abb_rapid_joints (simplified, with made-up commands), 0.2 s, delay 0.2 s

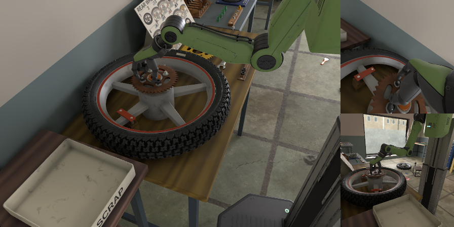R joints 13 6 95 -70 13, 561 -203 179, 2 4 -100, 98 -20 1, 28, tips 17 19 124, 15 81 126, 7 43 74, -10 40 66. Torso joints 896. Base. Camera 272 549 777, 19 -69 -70, -97 -22 -6
MoveAbsJ [12.6,5.7,95.0,-70.4,13.0], v10, fine, tool0;
g_MoveTo 28.0;
Set_thumb [17.0,19.4,124.4];
Set_index [15.4,81.3,125.7];
Set_middle [6.5,43.3,73.9];
Set_ring [-9.9,40.4,66.1];
Set_torso [896.2];
Set_base [0.0,0.0,0.0];

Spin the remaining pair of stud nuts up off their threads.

MoveAbsJ [9.7,5.4,98.7,-71.4,13.3], v80, fine, tool0;
g_MoveTo 33.6;
Set_thumb [15.7,11.4,125.0];
Set_index [15.4,76.3,125.7];
Set_middle [6.5,43.4,74.0];
Set_ring [-9.9,40.4,66.2];
